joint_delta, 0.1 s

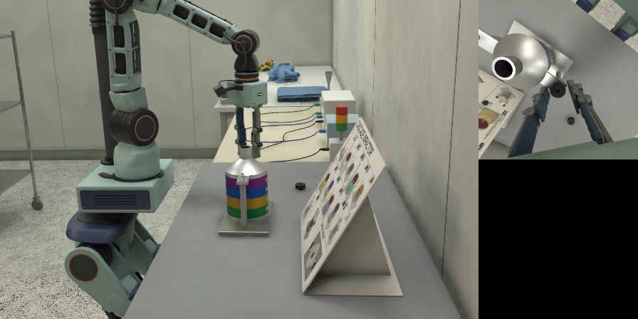R joints 127 7 119 121 -7 63 127, 363 -73 1028, 0 -1 -100, -75 66 -1, 40. Torso joints 304. Base. Camera 501 -1590 1442, -10 95 -28, 99 10 -4

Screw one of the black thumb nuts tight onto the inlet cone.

R475511481504488497251500 T501 B500500500
